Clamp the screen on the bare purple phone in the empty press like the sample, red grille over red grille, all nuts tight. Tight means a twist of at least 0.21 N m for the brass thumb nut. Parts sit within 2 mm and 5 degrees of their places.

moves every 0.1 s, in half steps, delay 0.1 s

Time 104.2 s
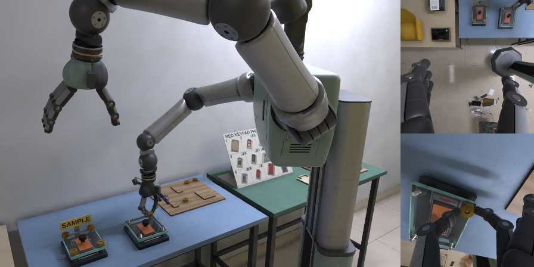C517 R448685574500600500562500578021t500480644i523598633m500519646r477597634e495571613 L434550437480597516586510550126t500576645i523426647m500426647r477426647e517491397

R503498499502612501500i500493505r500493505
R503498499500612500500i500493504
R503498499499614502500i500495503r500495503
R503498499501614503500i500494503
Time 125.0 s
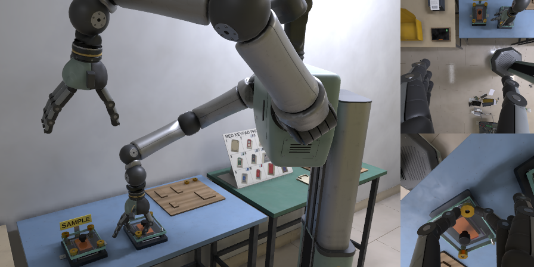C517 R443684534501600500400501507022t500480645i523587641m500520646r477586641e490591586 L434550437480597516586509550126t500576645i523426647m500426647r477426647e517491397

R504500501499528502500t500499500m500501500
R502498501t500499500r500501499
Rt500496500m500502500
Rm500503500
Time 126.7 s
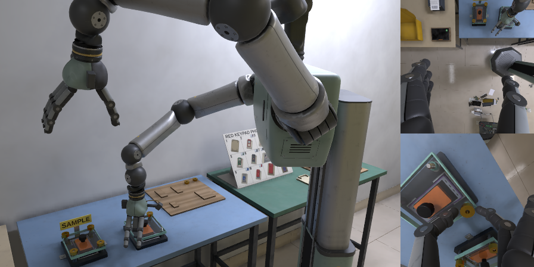C517 R443684534500600500507500400030t500475645i523602629m500523647r477602629e484578585 L434550437480597516586510550126t500576645i523426647m500426647r477426647e517491397

R501498503500396500500t500502500m500499500
R502498501500480500500t500502499i500499501m500495498r500499501
R502498501500568500500t500505498i500495504m500490496r500495504e505514498
R501500503500612500500t500507497i500494505m500487495r500494505
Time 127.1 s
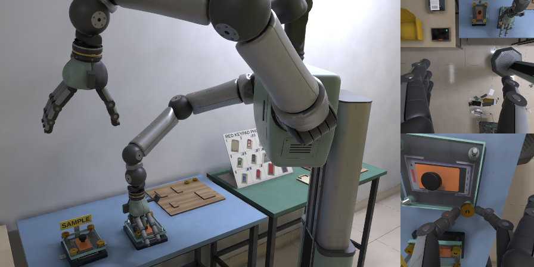C517 R443684534500600500561500421024t500478645i523602629m500520647r477602629e482574584 L434550437480597516586510550126t500576645i523426647m500426647r477426647e517491397

R501500503500620500500i500494505r500494505
R503498503500620500500t500507498i500494505m500488496r500494505
R504498501499620502500i500494505r500494505
R504498501501620503500i500493505r500493505e511524500
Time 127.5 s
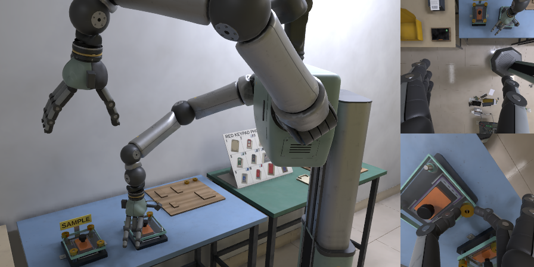C517 R442684534501600500480500402022t500479644i523596635m500519646r477596635e485580585 L434550437480597516586510550126t500576645i523426647m500426647r477426647e517491397

R504498501502618501500i500494504r500494504
R504498501500618500500
R502498501499622502500t500505499m500491498
R502498501499622502500t500502499i500501499m500497499r500501499
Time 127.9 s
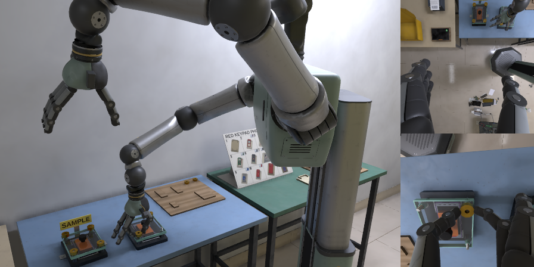C517 R442684534501600500411500454022t500479644i523589640m500519646r477589640e488586586 L434550437480597516586509550126t500576645i523426647m500426647r477426647e517491397

R504498501500604500500t500499500i500502499m500501500r500502499
R502498501500520500500e497498492
R502500501500432500500t500499500m500501500
R502498501500388500500t500499500
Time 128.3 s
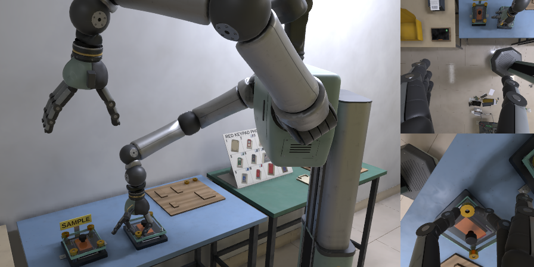C517 R443684534500600500401501512024t500478644i523591639m500520646r477591639e490590586 L434550437480597516586510550126t500576645i523426647m500426647r477426647e517491397

R502498501500380500500t500497500m500502500
R502498501500382500500
R502498501498380499500e483470494
R502496501498380499500i500505496m500502500r500505496
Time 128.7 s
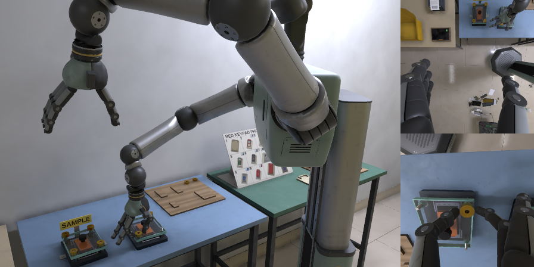C517 R443685534500600500426500433028t500476644i523591639m500522646r477590639e487585586 L434550437480597516586509550126t500576645i523426647m500426647r477426647e517491397

R501496503500378500500i500508494r500508494
R504498501500380500500t500499500m500502500
R502498501501380498500e484470485
R502498501501382498500i500504496r500504496
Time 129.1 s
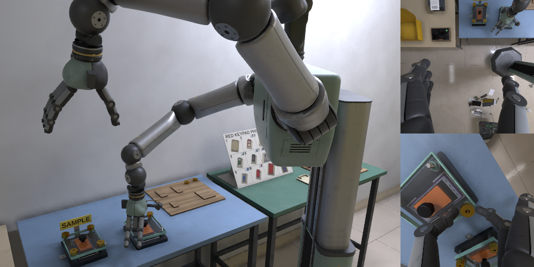C517 R443684534500600500507500400031t500475644i523595635m500524646r477595636e484579585 L434550437480597516586510550126t500576645i523426647m500426647r477426647e517491397

R502498501500380500500t500500501i500505495m500499500r500505495
R502498501498380499500t500504500m500496500e486468486
R502498501498380499500
R502498501500380500500t500505500m500496500
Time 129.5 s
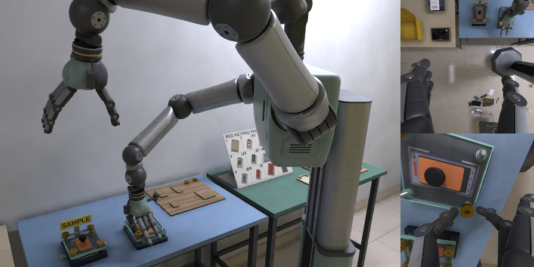C517 R443685534500600500582500442031t500475645i523597634m500523646r477597634e481572583 L434550437480597516586509550126t500576645i523426647m500426647r477426647e517491397

R502498501500390500500t500504500m500501500
R502498501500430500500i500504496m500495499
R501498503500474500500t500505498i500502498m500490497r500502498
Rt500507497i500498502m500486495r500498501
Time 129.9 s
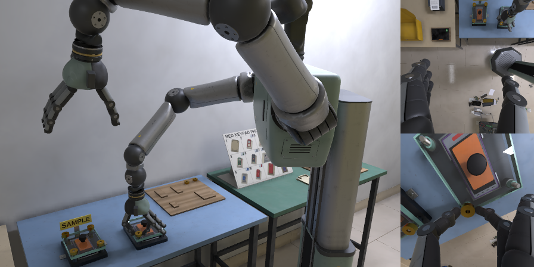C517 R442684534500600500599500513025t500479645i523598634m500522647r477597634e479566580 L434550437480597516586510550126t500576645i523426647m500426647r477426647e517491397

Ri500496503m500487496r500496503
R501498503500508500500t500507498i500495504m500487496r500496503
R502498501500550500500i500495503r500497502
R502498501499594502500i500495503e508524507
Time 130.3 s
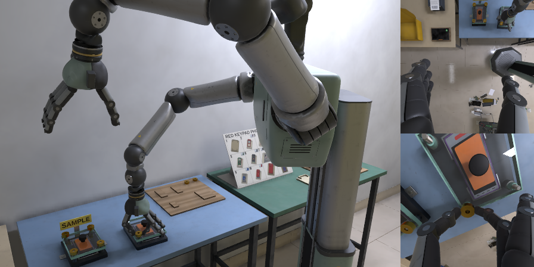C517 R443684534500600500599500513022t500480644i523593637m500519646r477591639e479566580 L434550437480597516586510550126t500576645i523426647m500426647r477426647e517491397

R502498501499616502500t500507498
R502498501500620500500i500494503r500501499
R502498501500620500500i500494504
R502498501502620501500i500494504
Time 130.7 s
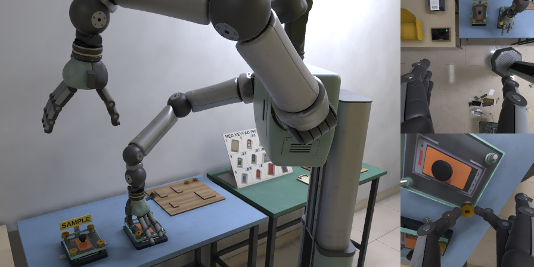C517 R443684534500600500579500439022t500480644i523588640m500519646r477586642e481572583 L434550437480597516586510550126t500576645i523426647m500426647r477426647e517491397

R502498501501620503500i500495503e508526501
R502498501499620502500i500499500
R502498501499618502500
R502500501500622500500i500500499
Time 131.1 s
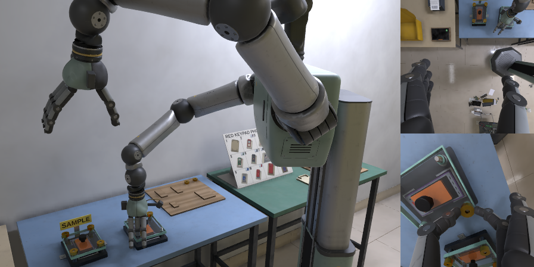C517 R443684534500600500503500400021t500480645i523581644m500519646r477584643e484578585 L434550437480597516586509550126t500576645i523426647m500426647r477426647e517491397

R502498501500620500500i500497501
R502498501500620500500
R502500501502620501500t500508497i500496502e512522496
R504498501501620503500t500506498i500498501m500491497r500504498
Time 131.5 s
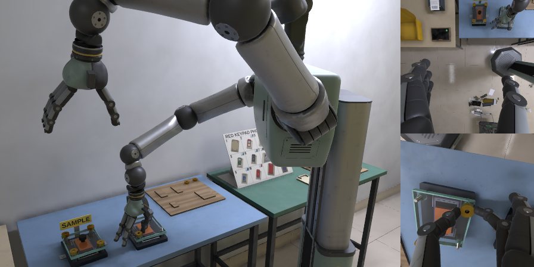C517 R442684534501600500423500436021t500479645i523580644m500519646r477584643e487585586 L434550437480597516586510550126t500576645i523426647m500426647r477426647e517491397

R504498501501620503500t500502499i500501500m500497499r500501499
R502498501500604500500t500499500i500502499m500501500r500499500
R502500501500522500500r500499501
R502500501500432500500t500499500m500501500r500497502
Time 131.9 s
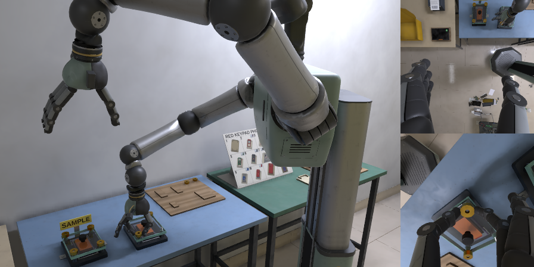C517 R442684534500600500401500515023t500479645i523580644m500520646r477584643e490590585 L434550437480597516586510550126t500576645i523426647m500426647r477426647e517491397

R502498501500390500500t500499500m500501500e484470498
R502498501498380499500t500497500i500504498m500503500r500503499
R501498503498380499500t500496500m500503500r500505497
R504498501500380500500t500497500
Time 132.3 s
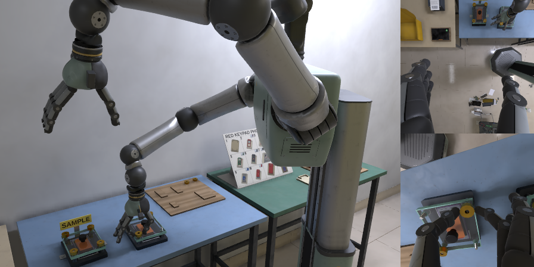C517 R442685534500600500413500450027t500477645i523581644m500521646r477583644e488586586 L434550437480597516586510550126t500576645i523426647m500426647r477426647e517491397

R502496501500380500500i500511494r500507495
R504498501501380498500i500513491r500512491e483468489
R502498501501380498500i500513491r500510492
R502498501500380500500i500505496
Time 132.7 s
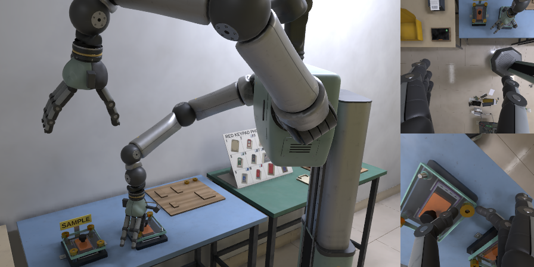C517 R443685534500600500484500401032t500474645i523592638m500524647r477589640e485580585 L434550437480597516586510550126t500576645i523426647m500426647r477426647e517491397

R502498501498380499500i500505496
R502498501498380499500t500502500i500508493m500498500r500510492
R502498501500382500500t500505500m500495500e484468481
R502498501500380500500
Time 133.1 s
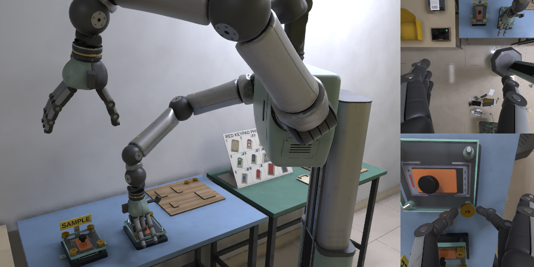C517 R442685534500600500567500426032t500474645i523597634m500524647r477594636e482574584 L434550437480597516586510550126t500576645i523426647m500426647r477426647e517491397

R501496503500380500500t500505500m500495500
R501498503500396500500t500501500m500497499r500502498
R502498501500478500500t500503499i500501499m500493498r500499501
R502498501500570500500t500506498i500498502m500488496r500495504
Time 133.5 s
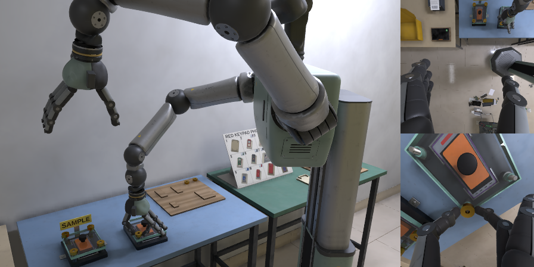C517 R443685534500600500600500502024t500479645i523599632m500520647r477602630e479567581 L434550437480597516586510550126t500576645i523426647m500426647r477426647e517491397

R501500503500614500500t500507497i500495504m500488495r500493506e510530506
R501500503499620502500t500508497i500494505m500487495r500493506
R502498501501618503500i500494505m500487496r500494505
R502498501500620500500i500495504r500494504
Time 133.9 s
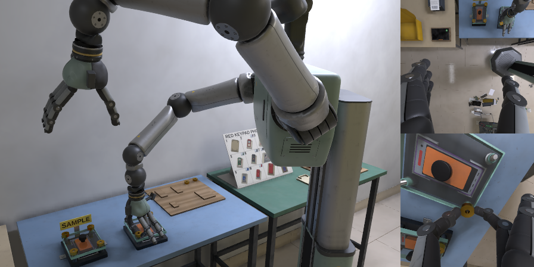C517 R443685534500600500579500439021t500480644i523595636m500519646r477596635e481572583 L434550437480597516586510550126t500576645i523426647m500426647r477426647e517491397

R502498501500620500500i500496503
R502498501500622500500r500497502e510526502
R502498501501620503500
R504498501502618501500
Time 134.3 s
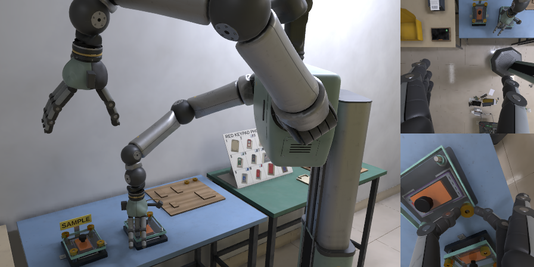C517 R443685534501600500502500400021t500480644i523590639m500518646r477586642e484579585 L434550437480597516586509550126t500576645i523426647m500426647r477426647e517491397

R501498503500618500500
R501500503499620502500
R504500501501620503500
R504498501500620500500t500506498m500491497r500502499e510520495
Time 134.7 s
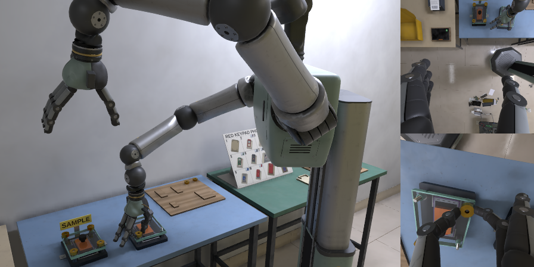C517 R442685534500600500424500435021t500479644i523590640m500518646r477587642e487585586 L434550437480597516586509550126t500576645i523426647m500426647r477426647e517491397

R504500501500620500500t500502499m500497499r500501500
R504500501500612500500t500499500m500501500
R504498501500568500500r500499500
R502498501500524500500t500499500
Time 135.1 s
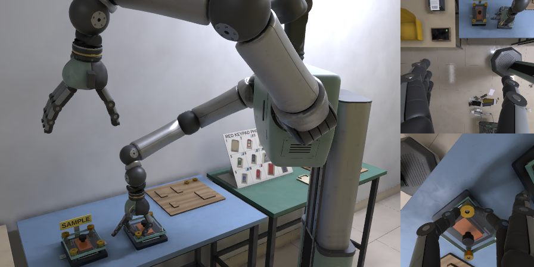C517 R442685534500600499402500517023t500479644i523590640m500519646r477587641e490590586 L434550437480597516586509550126t500576645i523426647m500426647r477426647e517491397

R502498501t500499500m500501500
Rt500496500i500501499m500503500r500504498
Rt500496500m500504500
Rt500497500i500502499r500506496
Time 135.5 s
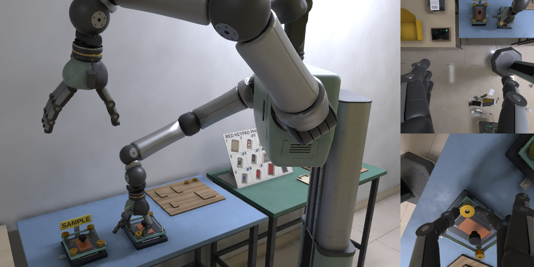C517 R443685534501600499404501528026t500477644i523589640m500521647r477582644e491591585 L434550437480597516586510550126t500576645i523426647m500426647r477426647e517491397

R502498501500492500500i500508494r500506496
R502498501500452500500i500507495r500510493
R502498501500406500500i500511492r500517488
R502498501500384500500
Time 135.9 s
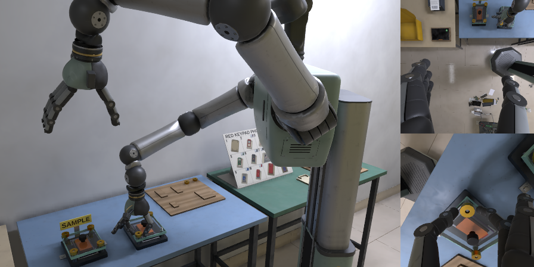C517 R443685534501600500401501514032t500475644i523593637m500524647r477586642e490590585 L434550437480597516586510550126t500576645i523426647m500426647r477426647e517491397

R502498501500382500500i500506494e482470495
R502498501498380499500t500499501i500504496r500507494
R502498501498380499500
R502498501500380500500i500502498r500504496
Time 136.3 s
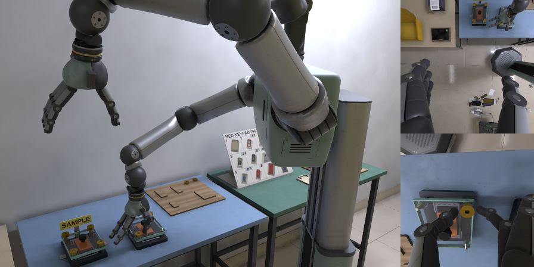C517 R442685534500600500426500433032t500474644i523598633m500524647r477599632e487585585 L434550437480597516586510550126t500576645i523426647m500426647r477426647e517491397

R502498501500380500500r500502498
R502498501500380500500r500502498e483468489
R501498503500382500500i500505495r500503497
R501496503501382498500
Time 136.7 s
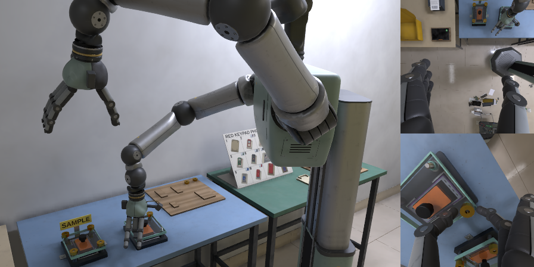C517 R443685534500600500507500400033t500473645i523597634m500524647r477600631e484579585 L434550437480597516586510550126t500576645i523426647m500426647r477426647e517491397

R504496501501380498500t500503500m500498500r500502498
R503498499498380499500t500506500m500495500
R502498501498382499500e484466481
R501498503500382500500t500505500m500495500r500503497
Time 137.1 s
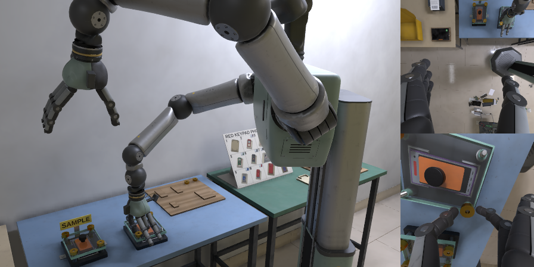C517 R443685534500600500582500443030t500475645i523598633m500523647r477600632e481572583 L434550437480597516586510550126t500576645i523426647m500426647r477426647e517491397

R501498503500396500500t500504499m500496499
R502498501500480500500t500506498i500502498m500491497r500501499
R502498501500568500500t500509497i500499501m500487495r500497502
R502500501499612502500t500508497i500496503m500487495r500494504
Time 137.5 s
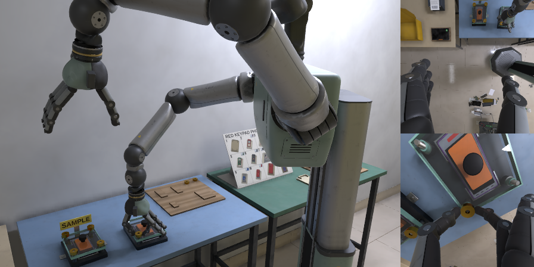C517 R443685534500600500600500498023t500479645i523598634m500520647r477599632e479567581 L434550437480597516586510550126t500576645i523426647m500426647r477426647e517491397

R502498501499620502500t500508497i500495504m500487496r500494505
R502498501500620500500t500508497i500495504r500496503
R502498501500620500500i500495504e510528502
R502498501502620501500r500499501
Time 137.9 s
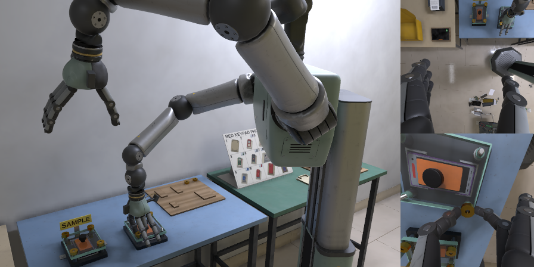C517 R442685534500600500564500423021t500480645i523593637m500519646r477591639e482575584 L434550437480597516586510550126t500576645i523426647m500426647r477426647e517491397

R502498501502620501500
R504498501499620502500
R504498501499622502500
R502498501500620500500e510524495
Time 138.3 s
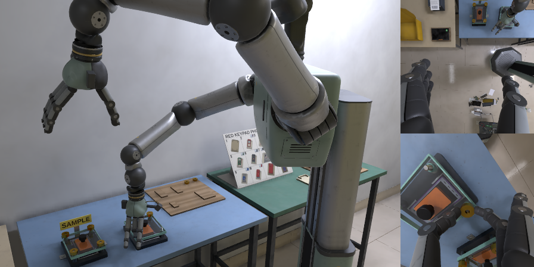C517 R443685534500600500480500402021t500480645i523588641m500519646r477589640e485581585 L434550437480597516586509550126t500576645i523426647m500426647r477426647e517491397

R502498501502620501500
R502498501502618501500
R502498501499620502500t500506498i500501499m500491497r500501500
R502498501499620502500t500502499m500497499
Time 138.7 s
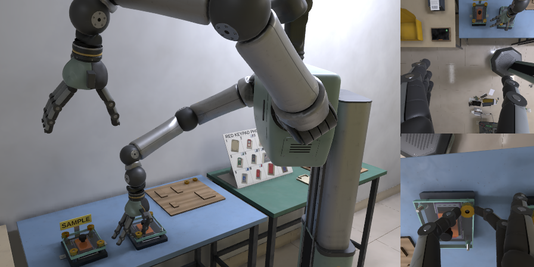C517 R443685534501600500411501454021t500480645i523587641m500519646r477588641e488587585 L434550437480597516586510550126t500576645i523426647m500426647r477426647e517491397

R502498501500604500500t500499500i500501500m500501500e507516492
R502498501500522500500i500502499
R502498501500432500500m500501500
R502498501500388500500t500499500m500501500
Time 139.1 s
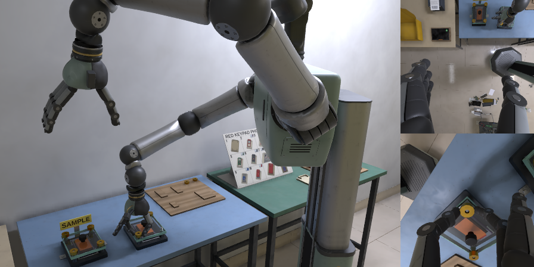C517 R442685534500600499401500512024t500478645i523586642m500520647r477589640e490590585 L434550437480597516586510550126t500576645i523426647m500426647r477426647e517491397

R502498501500380500500t500497500m500503500
R503498503500380500500t500496500m500504500r500500501
R501498503500380500500m500503500e481468493
R502498501500380500500t500498500i500507495r500506496
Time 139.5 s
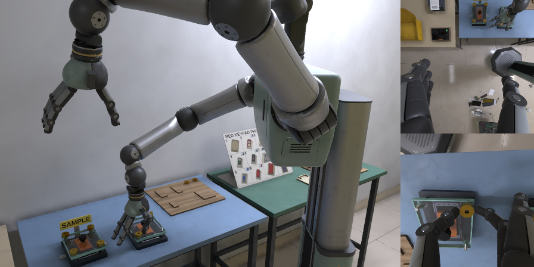C517 R442685534500600500426500432029t500476645i523588641m500523647r477589640e488585586 L434550437480597516586509550126t500576645i523426647m500426647r477426647e517491397

R502498501499382497500i500510493r500506495
R504498501501382498500i500507495r500505496
R502498501500382500500i500510492r500509493
R502498501498380499500i500507494e483468487
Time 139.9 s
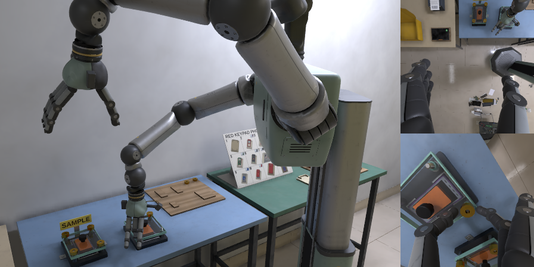C517 R442685534500600500506500400033t500474645i523595636m500524647r477592638e484579585 L434550437480597516586510550126t500576645i523426647m500426647r477426647e517491397

R502498501498380499500t500502500i500507494m500498500r500511491
R502498501500378500500t500505500m500495500
R504498501500382500500m500495500
R502498501500382500500t500505500m500495500
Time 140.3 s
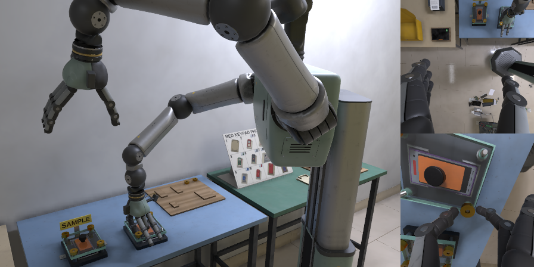C517 R443685534500600500582500443030t500475645i523601630m500523647r477601630e481572583 L434550437480597516586510550126t500576645i523426647m500426647r477426647e517491397

R502498501500390500500t500503499m500496499
R502498501500430500500t500505498i500497502m500491497r500497502e491478484
R501498503500474500500t500507497i500493506m500487495r500493506
hold
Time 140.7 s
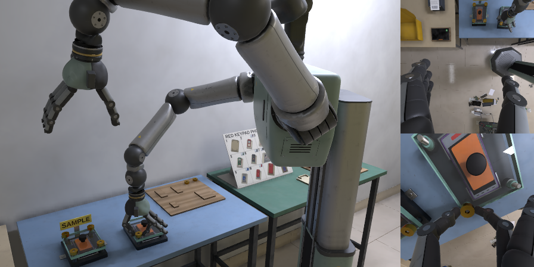C517 R443685534500600500599500513023t500479645i523602630m500520647r477602630e479567580 L434550437480597516586510550126t500576645i523426647m500426647r477426647e517491397

Rt500508498i500494505m500487496r500494505
R502496501500510500500i500494505r500494505
R502496501500550500500i500493505r500493505
R502498501500594500500i500493505r500493505
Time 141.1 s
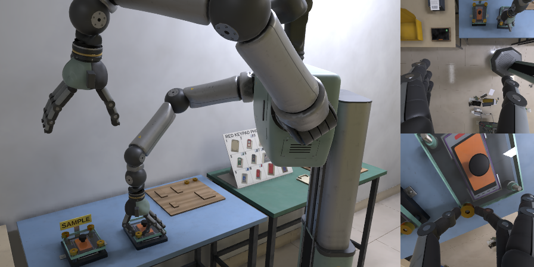C517 R443685534500600501599500513021t500480644i523595636m500519646r477595636e479566580 L434550437480597516586510550126t500576645i523426647m500426647r477426647e517491397

R502498501499616502500
R502498501499620502500
R502498501500620500500
R502498501500620500500e510526502
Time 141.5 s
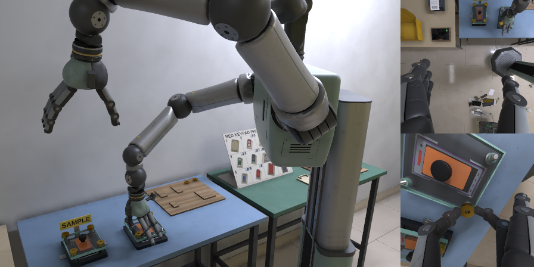C517 R443685534500600500579500439021t500480645i523588640m500519647r477588640e482573583 L434550437480597516586510550126t500576645i523426647m500426647r477426647e517491397

R502498501502622501500
R502498501502618501500
R502498501499618502500
R502498501499620502500
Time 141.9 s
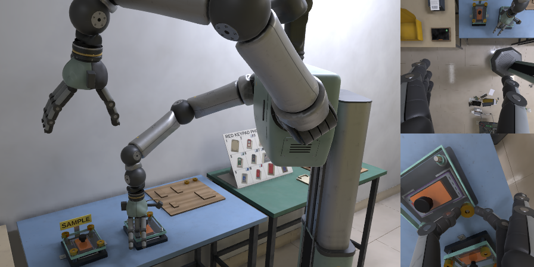C517 R442685534501600500502500400021t500480645i523588641m500519647r477588641e484579584 L434550437480597516586510550126t500576645i523426647m500426647r477426647e517491397

R502498501500620500500
R502498501502620501500e510522495
R502498501502620501500t500507497m500489496
R502498501499620502500t500505498m500492497
